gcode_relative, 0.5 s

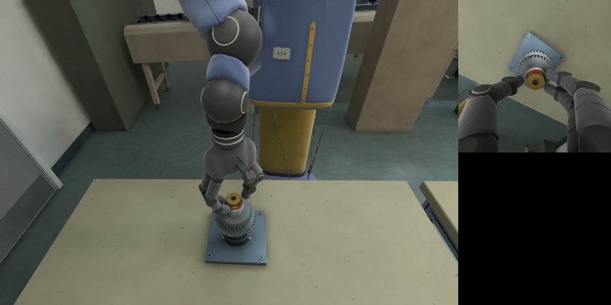R 787 -133 181, -1 0 -100, 58 -81 0, 39, tips 0 -31 176, 15 30 177, -15 30 178. Base. Camera 1139 -41 649, -72 -19 -67, -19 98 -7

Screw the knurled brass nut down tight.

G91 G1 X-0.1 Y-0.3 Z-0.4 A-0.1 B0.1 C-5.5 S12.4
M100 (thumb) 0.0 22.7 -6.8
M100 (index) 0.0 -16.7 -3.8
M100 (middle) 0.0 -16.9 -3.8
